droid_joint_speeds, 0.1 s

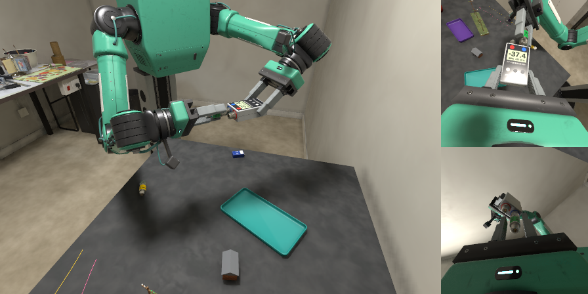R joints 28 17 9 94 100 -85 -105, 637 -224 285, 25 97 0, -64 16 -75, 34. L joints 81 9 -71 63 -67 72 -56, 675 -129 290, -19 -72 -67, -97 25 0, 55. Torso joints 644. Camera 1036 -575 538, -62 56 -56, 66 75 1

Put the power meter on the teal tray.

[0.03, -0.10, 0.11, 0.02, -0.13, -0.11, -2.13, 0.69, 0.01, 0.00, 0.00, 0.00, 0.00, 0.00, 0.00, 0.59, -0.005]
